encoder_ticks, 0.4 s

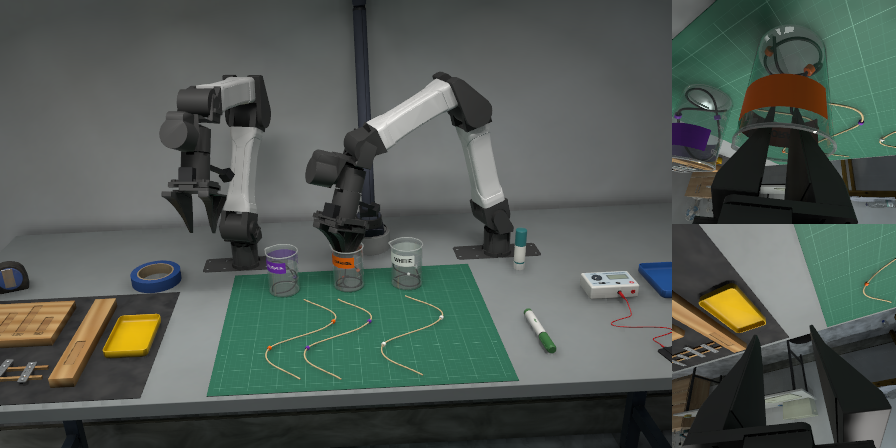R joints -16 -27 111 71 87 -4, 255 -351 986, 42 -7 -90, 20 98 2, 45. L joints 72 15 99 44 102 26, 196 -64 871, 31 -27 -91, 68 73 1, 17. Camera 1515 -85 1535, -91 0 -40, 2 100 -4
1861,1741,3310,2856,3038,2004,45,2866,2219,3179,2551,3209,2349,17

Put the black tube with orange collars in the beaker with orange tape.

1861,1741,3310,2856,3038,2004,45,2867,2199,3145,2618,3212,2356,28
